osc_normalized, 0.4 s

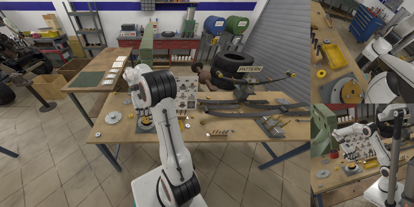R 517 -37 127, 0 0 -100, -99 -11 0, 97, tips 21 -16 175, 22 142 178, 9 62 105, -14 57 94, -31 55 84. Base. Camera 17 121 720, 66 -31 -69, -42 -91 0

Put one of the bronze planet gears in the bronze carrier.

[0.037, -0.011, 0.002, 0.000, 0.000, 0.000, -0.14, -0.002, 0.101, 0.012, -0.002, -0.095, 0.010, 0.000, 0.000, 0.000, 0.000, 0.000, 0.000, 0.000, 0.000, 0.000, 0.000, 0.000, 0.000]
